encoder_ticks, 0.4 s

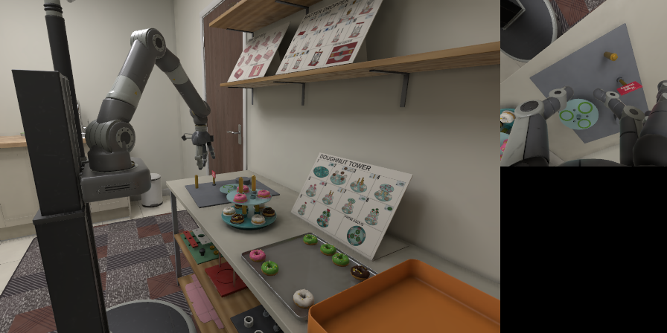R joints -39 27 -3 108 -11 52 -34, 471 311 929, 0 0 -100, 57 82 0, 35, tips 0 -31 176, 30 125 156, 0 28 178, -30 125 157. Torso joints 740. Base. Camera 52 -991 1246, 46 85 -24, 88 -48 0
1599,2355,2013,3281,1918,2640,1665,35,0,-31,176,30,125,156,0,28,178,-30,125,157,740,0,0,2048

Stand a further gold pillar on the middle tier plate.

1520,2450,2014,3186,1923,2637,1808,35,0,-31,176,30,124,157,0,28,178,-30,124,157,740,0,0,2048
